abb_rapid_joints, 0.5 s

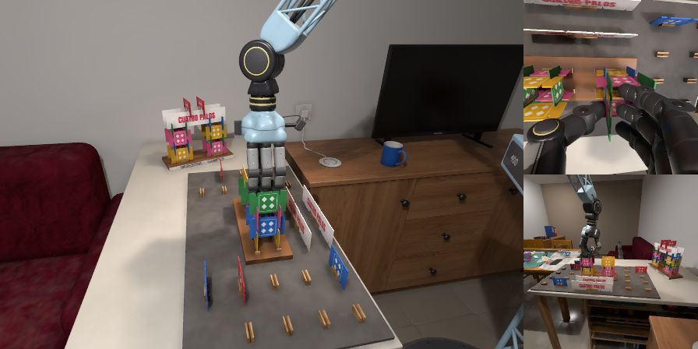R joints 2 38 8 104 2 41 -118, 697 82 188, -6 11 -99, -51 85 13, 16, tips 0 -21 176, 30 18 178, 0 18 178, -30 18 178. Torso joints 630. Base. Camera 471 686 552, 31 -82 -47, -93 -36 2
MoveAbsJ [1.8,37.8,8.3,104.4,2.2,41.2,-118.0], vmax, fine, tool0;
g_MoveTo 15.5;
Set_thumb [0.0,-20.7,175.9];
Set_index [30.3,18.2,178.2];
Set_middle [0.0,18.1,178.3];
Set_ring [-30.3,18.4,178.2];
Set_torso [630.1];
Set_base [0.0,0.0,0.0];

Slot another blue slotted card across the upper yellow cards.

MoveAbsJ [-0.9,29.2,6.2,112.6,6.4,39.5,-104.9], vmax, fine, tool0;
g_MoveTo 15.9;
Set_thumb [0.0,-20.4,175.8];
Set_index [30.3,17.6,178.3];
Set_middle [0.0,18.2,178.3];
Set_ring [-30.3,17.9,178.1];
